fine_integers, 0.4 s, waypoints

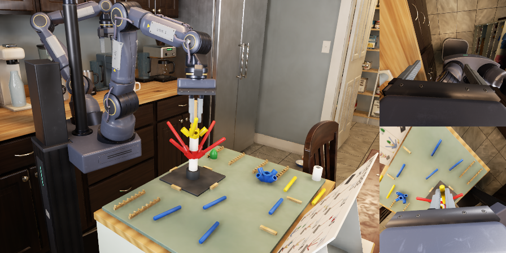R 79 -619 293, -11 -13 -99, -82 57 2, 11. L 250 250 407, 0 0 -100, 0 -100 0, 110. Base. Camera -527 -1265 580, 63 70 -33, 75 -66 2
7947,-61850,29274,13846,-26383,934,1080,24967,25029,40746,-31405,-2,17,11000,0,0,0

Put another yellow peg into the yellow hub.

8808,-61675,29497,13793,-26444,972,0,24971,25045,40742,-31401,-1,30,11000,3,-1,1
